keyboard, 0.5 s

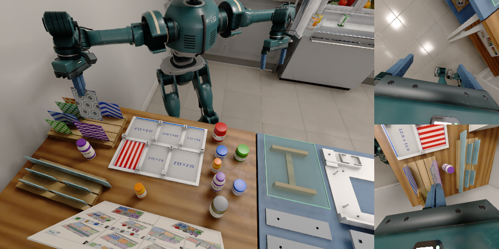R -348 441 485, -4 98 -20, -18 -21 -96, 1. L 445 526 815, 13 95 -27, -90 0 -43, 110. Base. Camera 710, 3 78 62, 100 -3 0

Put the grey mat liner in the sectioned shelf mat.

R> d101 f39 s24 k17 j3 x1
